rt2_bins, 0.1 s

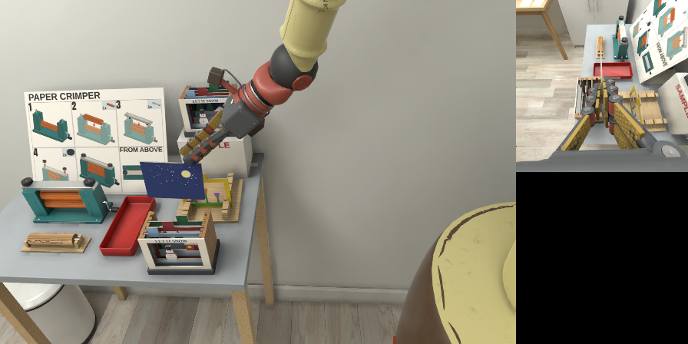R 603 -283 270, 75 13 -65, 18 -98 1, 2. Base. Camera 281 300 719, 24 -75 -62, -97 -24 -8

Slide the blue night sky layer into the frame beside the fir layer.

0 128 130 122 128 128 128 255 128 128 128
